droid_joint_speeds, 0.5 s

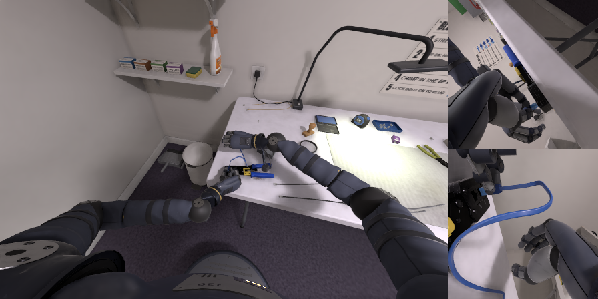R joints 55 24 -69 79 103 -30 -95, 612 55 794, 59 41 -70, -30 91 28, 30, tips 15 24 124, 21 69 125, 4 69 125, -12 70 122, -28 72 109. L joints 28 38 -78 120 -40 -50 -8, 480 43 781, 97 16 -17, -14 98 13, 0, tips 16 -35 125, 17 -52 125, 6 -45 65, -10 -42 58, -22 -41 52. Torso joints 605. Base. Head 9 49. Camera 127 12 1313, 65 10 -75, 15 -99 0

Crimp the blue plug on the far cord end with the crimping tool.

[0.00, 0.00, 0.00, 0.00, 0.00, 0.00, 0.00, 0.69, 0.000, 0.000, 0.000, 0.000, 0.000, 0.000, 0.000, 0.000, 0.000, 0.000, 0.000, 0.000, 0.000, 0.000, 0.000, 0.00, 0.00, 0.00, -0.01, -0.01, 0.00, 0.01, 1.00, 0.003, -0.001, 0.000, 0.000, 0.000, 0.000, 0.000, 0.000, 0.000, 0.000, 0.000, 0.000, 0.000, 0.000, 0.000, 0.000, 0.000, 0.000, 0.000, 0.00, 0.00]
